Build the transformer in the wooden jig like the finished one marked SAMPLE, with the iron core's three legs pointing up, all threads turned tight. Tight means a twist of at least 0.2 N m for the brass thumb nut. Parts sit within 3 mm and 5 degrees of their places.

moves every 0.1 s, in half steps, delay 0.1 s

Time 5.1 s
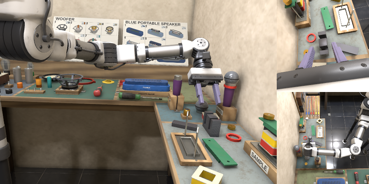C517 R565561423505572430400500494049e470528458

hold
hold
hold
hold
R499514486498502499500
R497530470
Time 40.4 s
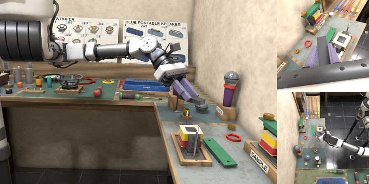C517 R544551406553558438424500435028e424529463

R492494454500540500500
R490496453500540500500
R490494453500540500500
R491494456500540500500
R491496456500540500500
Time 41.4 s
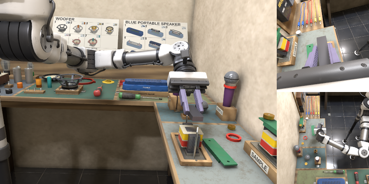C517 R540555385503557418400500497028e451535462

R498534499
R500514500
hold
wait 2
R499502502
R499506502502498501500
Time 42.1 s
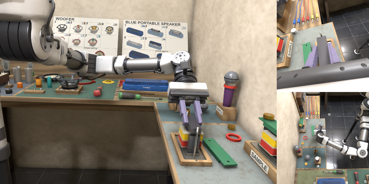C517 R540562384502558418400500498028e452539460

R499510502
R499510502502500501500
hold
R500502500
hold
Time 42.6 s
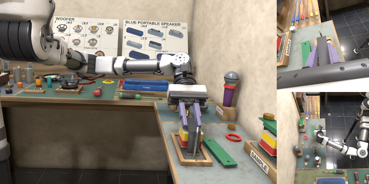C517 R539564385502559419400499498028e452539460

hold
R500500500500500500513
hold
hold
hold
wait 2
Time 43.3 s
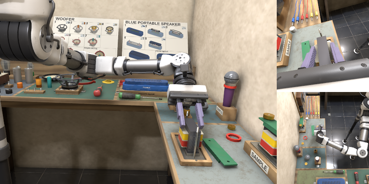C517 R539564385501559419400499498041e452539460

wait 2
R507472508
R519448516499498502505
R552452514498496503500
R582482502496496507500
R591524495496496507500
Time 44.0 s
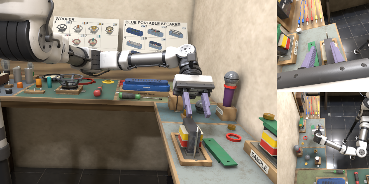C517 R546556387502558418400498496041e456535461

R577554494497496505500
R546568497
R520562498
R503542499500498500500
hold
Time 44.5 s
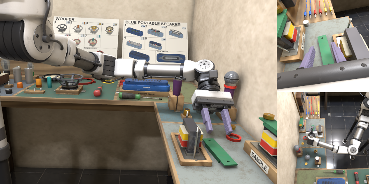C517 R560569386501556417400494494046e470539455

R500502500
hold
hold
R499514486
R498528471498502499500
R498536468497502501500
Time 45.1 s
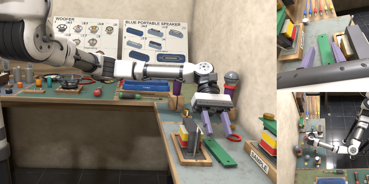C517 R560570385502556417400494494046e469540455

R499536478
R499534490
R499530495500502500500
R499518497
hold
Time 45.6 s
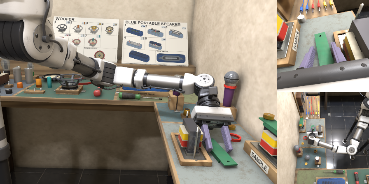C517 R559579380501555417400494495046e470545452

hold
R500500500500500500460
R500500500500500500460
R500500500500500500460
hold
R500500500500500500463
